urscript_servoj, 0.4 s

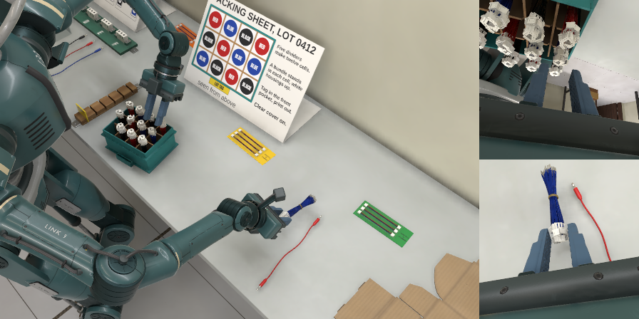R joints 72 26 -99 71 -119 26 26, 639 -62 61, 56 42 -71, 60 -80 0, 24. L joints 78 70 -95 122 111 -69 -79, 297 190 145, -31 -46 -83, 83 -55 0, 29. Torso joints 415. Base. Camera 543 -728 1132, -1 62 -78, 100 1 0
servoj([1.2618, 0.4520, -1.7347, 1.2447, -2.0851, 0.4534, 0.4463]) # right
rq_move(200) # right
servoj([1.3548, 1.2149, -1.6516, 2.1336, 1.9447, -1.2091, -1.3821]) # left
rq_move(188) # left
set_torso([0.415])
set_base([0.000, 0.000, 0.0000])

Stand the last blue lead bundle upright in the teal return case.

servoj([1.3390, 0.6852, -1.7024, 1.5928, -2.1537, 0.5749, 0.5478]) # right
rq_move(223) # right
servoj([1.5379, 1.3106, -1.5795, 2.1779, 1.9280, -1.4382, -1.3271]) # left
